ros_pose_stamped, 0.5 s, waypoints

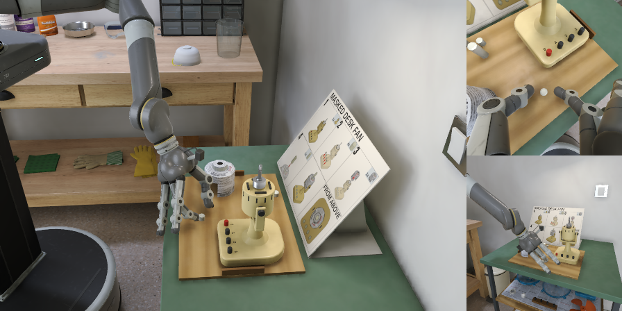R 682 -21 48, 54 -16 -83, -28 -96 0, 38, tips 0 -32 175, 30 125 157, 0 29 178, -30 123 158. Camera 1005 -856 797, -23 81 -55, 96 29 3
pose: {position: {x: 0.6819, y: -0.0213, z: 0.0484}, orientation: {x: 0.947, y: -0.135, z: 0.290, w: 0.042}}
gripper: {position: 0.0378}
thumb: {thumb_x: 0.0000, thumb_y: -0.0318, thumb_z: 0.1755}
index: {index_x: 0.0303, index_y: 0.1246, index_z: 0.1570}
middle: {middle_x: 0.0000, middle_y: 0.0292, middle_z: 0.1781}
ring: {ring_x: -0.0303, ring_y: 0.1233, ring_z: 0.1583}

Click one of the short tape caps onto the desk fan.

pose: {position: {x: 0.6812, y: -0.0220, z: 0.0300}, orientation: {x: 0.947, y: -0.135, z: 0.290, w: 0.042}}
gripper: {position: 0.0153}
thumb: {thumb_x: 0.0000, thumb_y: -0.0244, thumb_z: 0.1744}
index: {index_x: 0.0303, index_y: 0.1225, index_z: 0.1586}
middle: {middle_x: 0.0000, middle_y: 0.0182, middle_z: 0.1756}
